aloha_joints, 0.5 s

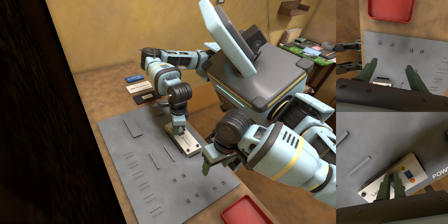R joints 132 19 -87 108 98 -92 113, 436 -23 877, -1 0 -100, -39 -92 0, 10. L joints 146 52 -93 120 -71 95 -26, 432 219 936, -1 -1 -100, 100 -9 -1, 70. Torso joints 290. Base. Camera 754 408 1483, -39 -62 -68, -87 49 5
[2.546, 0.903, -1.628, 2.099, -1.241, 1.657, -0.453, 0.64, 2.297, 0.327, -1.527, 1.885, 1.718, -1.613, 1.964, 0.09, 0.290, 0.000, 0.000, 0.000]

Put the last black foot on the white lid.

[2.546, 0.902, -1.628, 2.097, -1.242, 1.656, -0.454, 0.64, 2.278, 0.330, -1.537, 1.890, 1.698, -1.600, 1.968, 0.00, 0.290, 0.000, 0.000, 0.000]
